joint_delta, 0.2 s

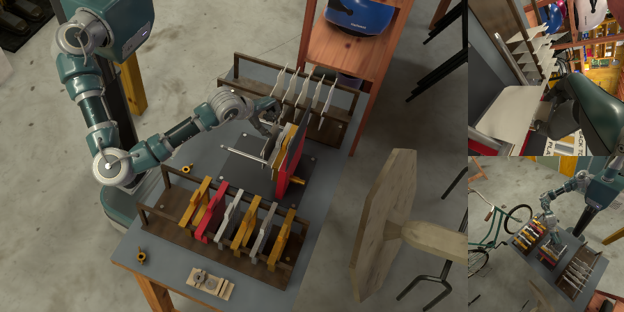R joints 56 35 -56 106 67 -58 -51, 570 23 1029, 57 9 -81, -13 99 2, 22, tips 15 20 124, 15 72 125, 7 43 71, -10 40 63, -22 39 57. Torso joints 752. Base. Camera 878 -735 2048, -28 49 -82, 86 50 0

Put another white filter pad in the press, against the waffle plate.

R477494490474490529473485t500504499i500497499m500500500r500500500l500500500
